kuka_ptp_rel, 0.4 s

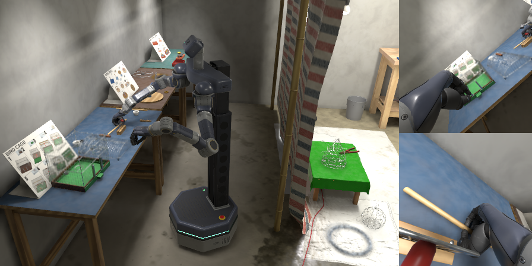R joints 74 71 -107 83 34 -55 73, 512 -455 -4, 0 0 -100, 77 -64 0, 1, tips 18 34 106, 19 57 107, 6 43 72, -10 40 63, -21 39 57. L joints 71 57 -46 91 91 -79 -38, 515 320 258, 31 -28 -91, -67 61 -42, 0, tips 15 -44 124, 21 -54 126, 3 -50 125, -13 -51 121, -28 -53 109. Torso joints 587. Base. Camera 801 2025 1185, -32 -83 -46, -93 36 -1

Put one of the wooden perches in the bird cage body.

R: PTP_REL {A1 0.55, A2 2.01, A3 1.77, A4 2.21, A5 2.30, A6 -2.15, A7 -1.26}
R: GRIP(0.0)
R: SET_thumb({thumb_x -0.1, thumb_y 1.2, thumb_z 0.0})
R: SET_middle({middle_x 0.1, middle_y 0.1, middle_z -4.1})
R: SET_ring({ring_x 0.1, ring_y -0.1, ring_z -3.0})
R: SET_little({little_x 0.3, little_y 0.1, little_z -2.7})
